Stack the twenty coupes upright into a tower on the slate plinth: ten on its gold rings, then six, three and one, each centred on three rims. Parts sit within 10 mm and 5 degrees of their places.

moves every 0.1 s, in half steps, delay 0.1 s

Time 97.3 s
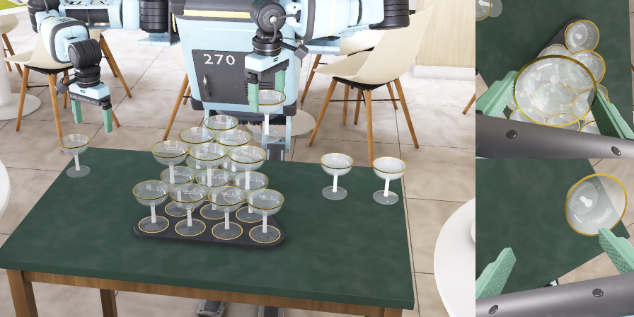C528 R392702671500600500417500556106e355637739 L511656608500600501437500422089e581605631

R438526517500512500500 L420502492
R457518513500510500500 L444504494e444494494
R476510508500506502500 L466502496
R489504502 L484500497
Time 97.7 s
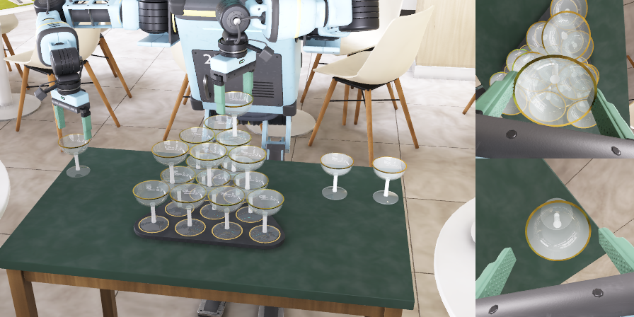C528 R381707675500600500422500562106e357638746 L496657606500600501437500422089e570605629

hold
R500500500
hold
L502500500
L502508500
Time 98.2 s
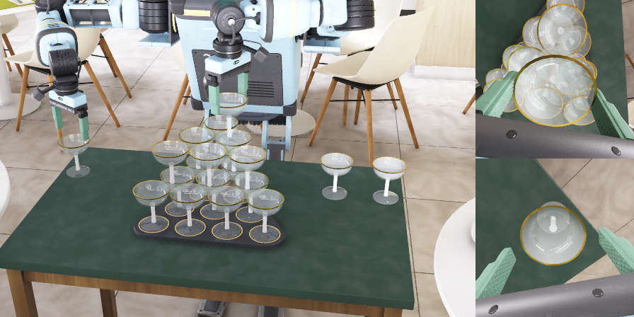C528 R380708675500600500422499563106e357638747 L494657606500600500437500422089e568605629

L500518498
L500522498
L500522500
L500516502
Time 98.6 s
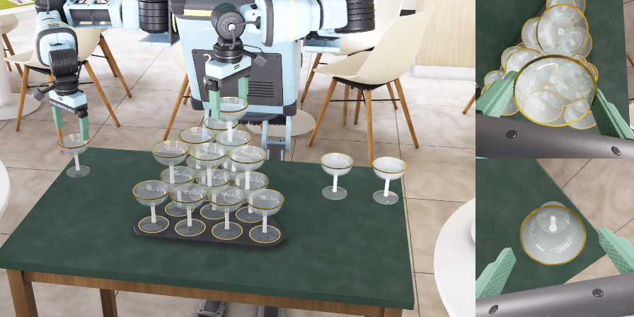C528 R380708675500600500422499563106e357638747 L494661606500600500437500423089e568607628

L500508500500500500511
L500502500
hold
hold
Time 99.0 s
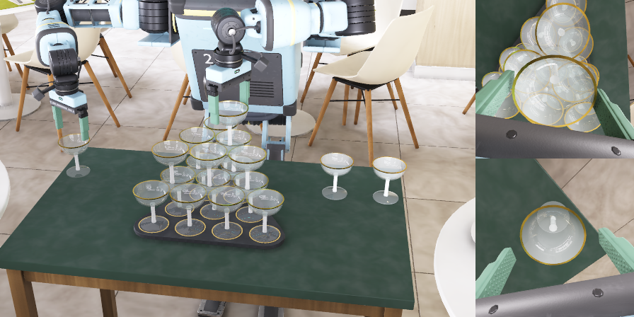C528 R380708675500600500422499563106e357638747 L494663606500600500437500422100e568608628

hold
hold
L500476500
L504454501
L522450504
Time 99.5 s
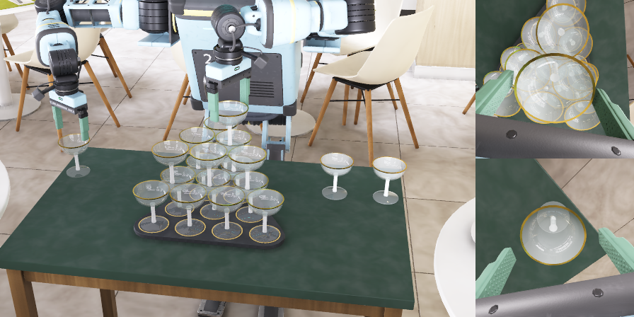C528 R380708675500600500422499563106e357638747 L494659606500600500437500423100e568607628

L545462508502500500506
L565474512e562486515
L581486514500500500500
L588498520
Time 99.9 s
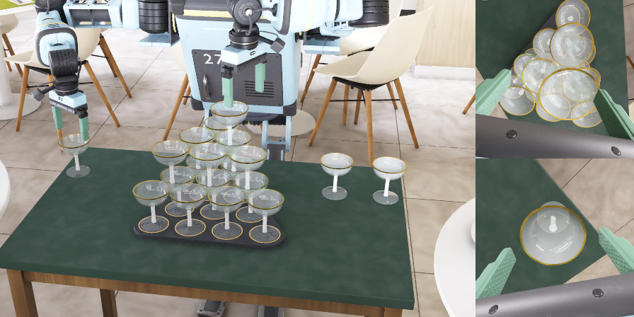C528 R380708675500600500422500563106e357638747 L505652608499600501437500423106e576603631

L589510526
L586528530
L584542531e582522531
L579554534
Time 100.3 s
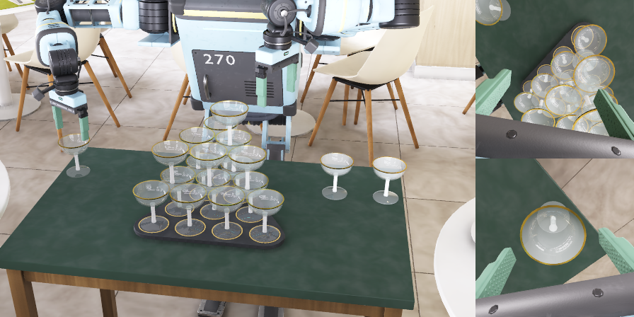C528 R380708675500600500422500563106e357638747 L527657615499600500437499423106e601607638

L575562538500500498500
L570570541
L566574540
L562578542
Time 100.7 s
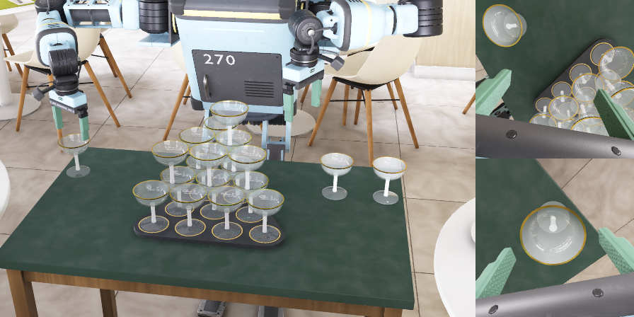C528 R380708675500600500422500563106e357638747 L541670622500600500437500423106e613614644

L557580543
L555580542e551540546
L555580542e546534547
L551578542
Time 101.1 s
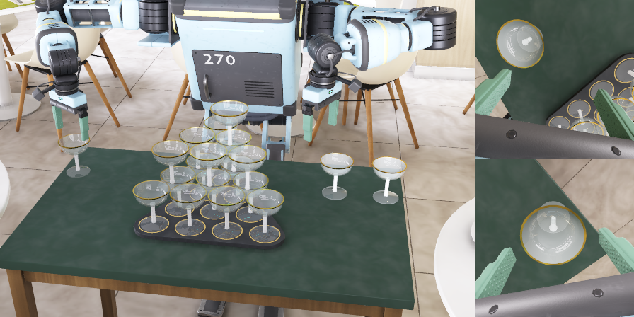C528 R380707675500600500422500563106e357638747 L554688632500600500437500423106e625624653

L548574539
L541564534
L534554528
L523538520
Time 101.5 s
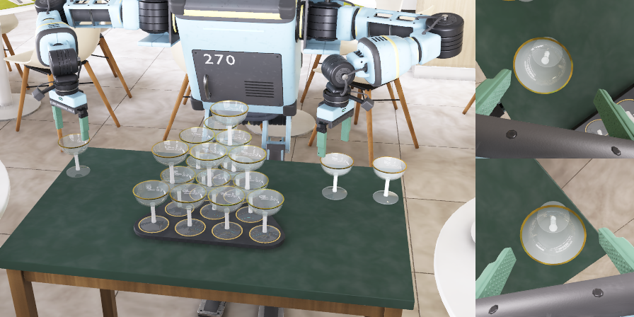C528 R380707675500600500422500563106e357638747 L563703640500600500437500423106e634632664

L514524513
L507510505
L502502502
L500500500
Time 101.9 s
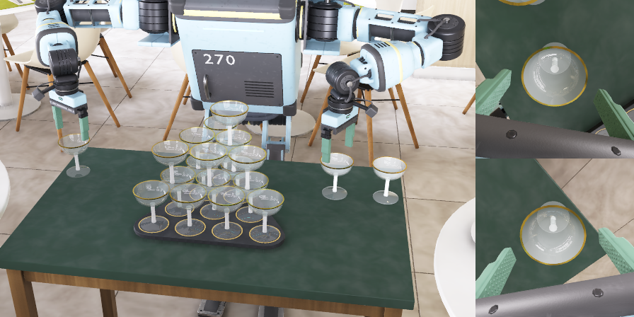C528 R380707675500600500422499563106e357638747 L566707642500600500437500423106e636634668

hold
L500502500
L500516500
L500532500
L500540498
L502538498
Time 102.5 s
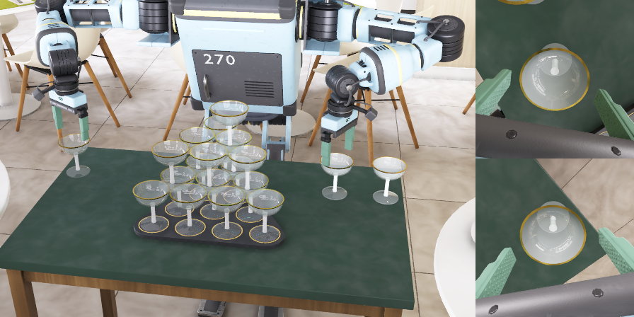C528 R380708675500600500422499563106e357638747 L566712642500600500437500423106e636636667

L500528500
L500516500
L500508500
hold
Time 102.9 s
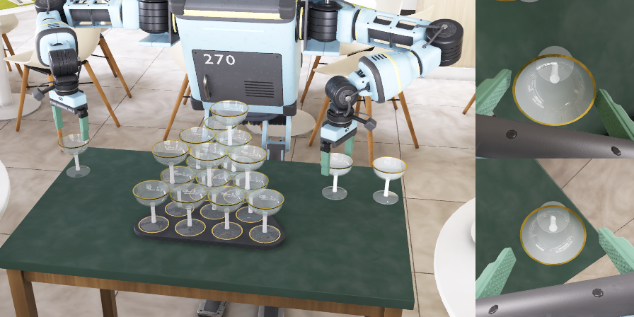C528 R380707675500600500422499563106e357638747 L566717642500600500437500423106e635637666

hold
L500500500500500498479
hold
hold
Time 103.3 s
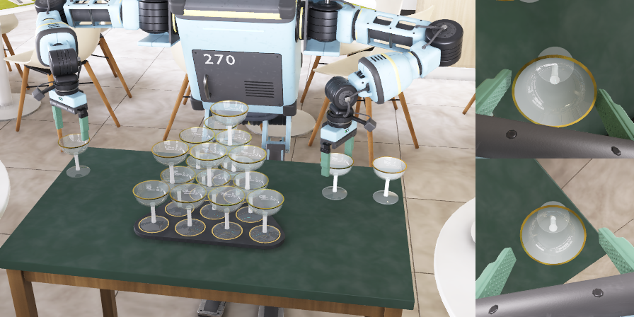C528 R380707675500600500422499563106e357638747 L566718642501600500437501423098e635637666

hold
hold
hold
L500472500
L500442500e510478514
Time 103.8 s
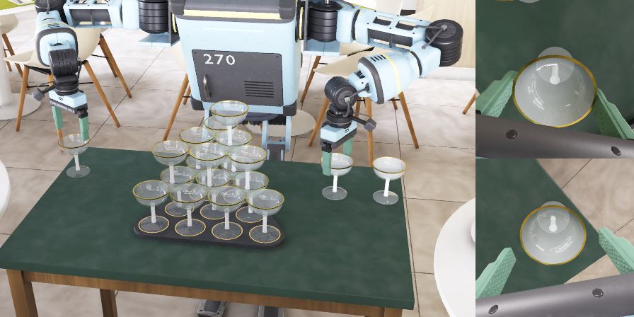C528 R380708675500600500422499563106e357638747 L566717642501600501437501423091e635637665

L500420500e513472519
L498412500500500500500e509476516
L484412499e497476495
L468416496e487468473
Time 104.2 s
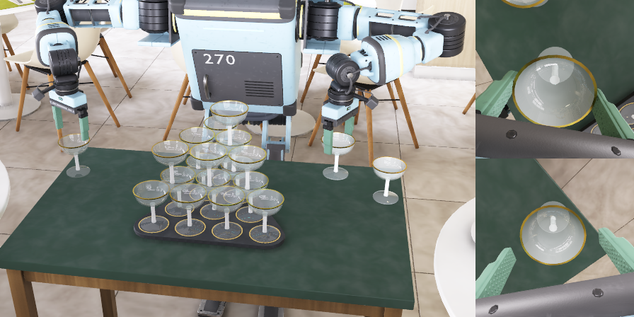C528 R380707675499600500422499563106e357638747 L565697642500600500437500422091e636631668

L452422495e472464454
L442426494e459458444
Re502508502 L432430494e452448439
L426434493
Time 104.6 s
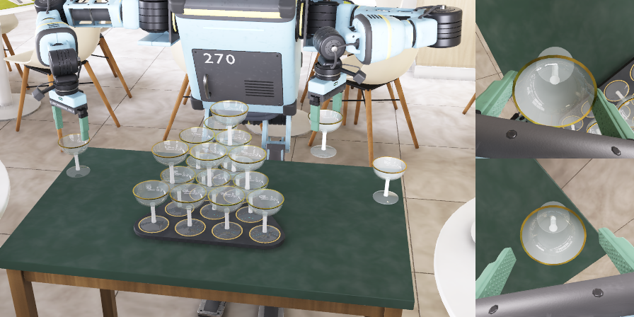C528 R380708675499600500422499563106e357638746 L555682641500600500437501423091e631625660

R500500500 L420436494
L414438495
L410444494
L406448493e411446454
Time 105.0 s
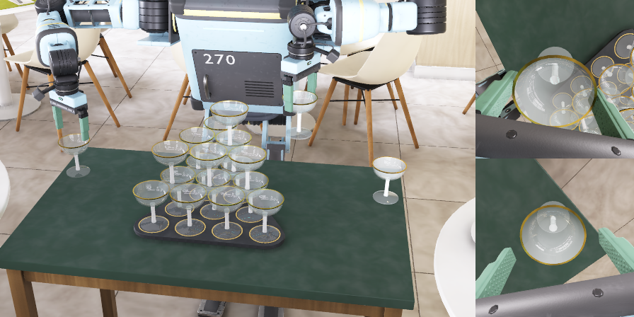C528 R380708675499600500422499563106e357639747 L537669640501600501437501422091e615613646

L402454493498500502500
L400458492
L400466492
L398474490
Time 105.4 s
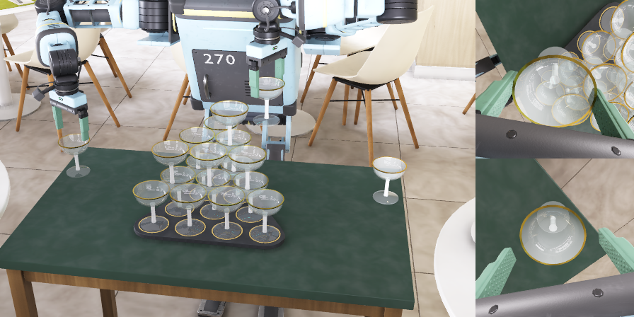C528 R380708675499600500422499563106e357639747 L515659638501600500437500422091e594603637

L401484486
L405492485e407488487
L416500481e416492493
L431504479
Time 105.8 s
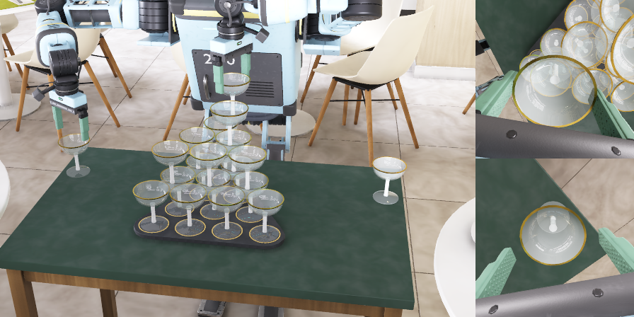C528 R380708675499600500422499563106e357639747 L491656635501600500437500422091e568599632

L455504478
L477504480
L492502486
hold
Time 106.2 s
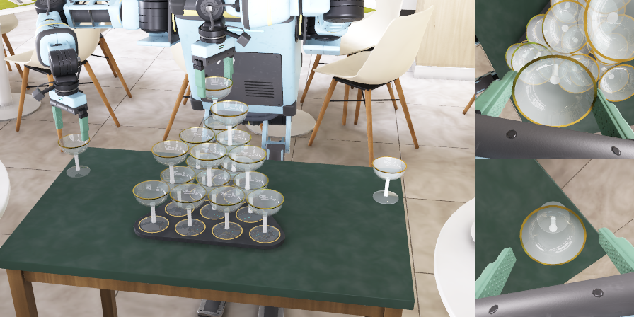C528 R380708675500600500422499563106e357639747 L485657631500600500437500422091e562600631

L500500500
hold
R500502500
R502516498 L503508494
R503532496498502498500 L506518489
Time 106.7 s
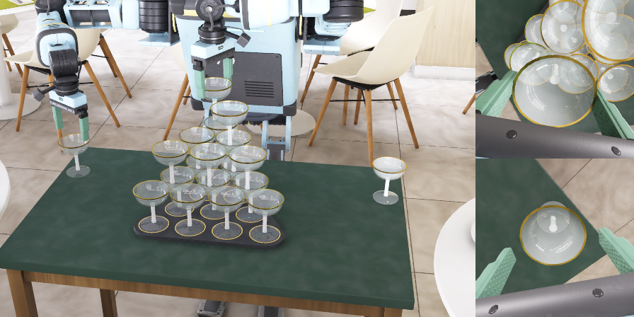C528 R380709675500600500422500563106e357639746 L485658630500600500437500422091e562600631

R501540496 L506524489
R500538498500500500500 L504524491
R500528500 L501516494
R500518500 L500508498
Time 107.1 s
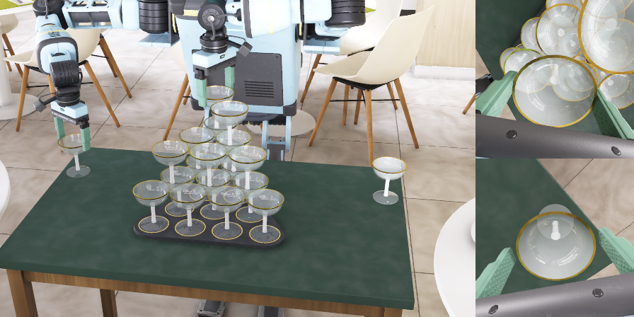C528 R380716674500600500423500564106e356639744 L486662628500600500437500422091e562603630

hold
hold
R500500500500500500479 L500504500500500500510
L500504500500500500509
